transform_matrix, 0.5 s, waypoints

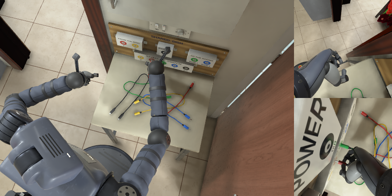R 662 54 87, 19 77 -60, 20 -63 -75, 0, tips 17 40 105, 18 60 109, 7 45 62, -10 43 56, -22 42 51. L 461 252 101, 62 -35 -70, 19 -80 57, 11, tips 17 -29 107, 17 -65 108, 7 -43 74, -10 -40 66, -21 -39 59. Base. Camera 150 -266 1368, 26 17 -95, 54 -84 0
right matrix: 0.960 0.202 0.195 0.662 -0.023 -0.635 0.772 0.054 0.280 -0.746 -0.604 0.087; gripper: 0.000; thumb: 0.017 0.040 0.105; index: 0.018 0.060 0.109; middle: 0.007 0.045 0.062; ring: -0.010 0.043 0.056; little: -0.022 0.042 0.051
left matrix: 0.758 0.191 0.624 0.461 0.491 -0.797 -0.352 0.252 0.430 0.574 -0.697 0.101; gripper: 0.011; thumb: 0.017 -0.029 0.107; index: 0.017 -0.065 0.108; middle: 0.007 -0.043 0.074; ring: -0.010 -0.040 0.066; little: -0.021 -0.039 0.059
base: 0.000 0.000 0.000

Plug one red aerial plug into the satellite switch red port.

right matrix: 0.968 0.114 0.223 0.674 -0.092 -0.663 0.742 0.057 0.233 -0.739 -0.632 0.089; thumb: 0.022 0.067 0.082; index: 0.026 0.027 0.081; middle: 0.007 0.045 0.063; ring: -0.011 0.043 0.056
left matrix: 0.758 0.192 0.623 0.462 0.491 -0.796 -0.352 0.252 0.429 0.573 -0.698 0.101; gripper: 0.010; thumb: 0.018 -0.028 0.106; middle: 0.007 -0.043 0.075; little: -0.021 -0.040 0.059
